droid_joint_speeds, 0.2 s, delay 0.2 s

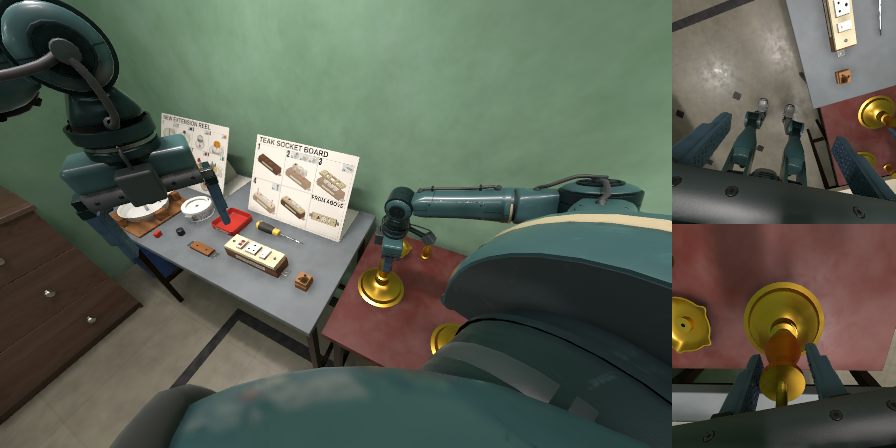R joints 37 76 -60 108 71 -72 167, 366 -394 143, 0 -1 -100, -70 72 -1, 46. L joints 107 17 -86 94 -73 98 -102, 416 14 442, 0 0 -100, 0 -100 0, 110. Torso joints 479. Base. Camera 98 -45 673, 61 -40 -68, -54 -84 0

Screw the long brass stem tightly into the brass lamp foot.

[0.03, 0.00, -0.04, -0.02, 0.02, 0.02, -1.85, 0.58, 0.00, -0.01, 0.00, -0.01, 0.00, 0.00, 0.00, 0.00, 0.000, 0.000, 0.000, 0.00]
